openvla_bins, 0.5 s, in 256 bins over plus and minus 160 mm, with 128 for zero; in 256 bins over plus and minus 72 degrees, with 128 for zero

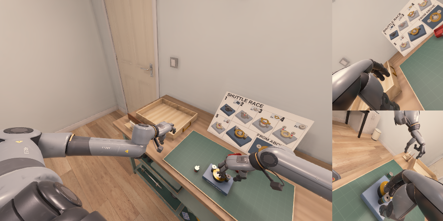R 284 296 564, 1 82 57, -89 -26 38, 31, tips 16 23 123, 26 70 124, 6 70 125, -13 40 67. L 7 144 692, 13 59 80, -64 67 -38, 69, tips 16 -4 124, 27 -89 125, 6 -89 125, -13 -40 67. Camera 1441, 0 -82 -57

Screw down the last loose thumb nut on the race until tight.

128 128 128 128 74 91 81 128 128 128 128 128 128 128 128 128 128 128 128 128 128 128 128 128 128 184 128 128 128 128 128 128 128 128 128 128 128 128
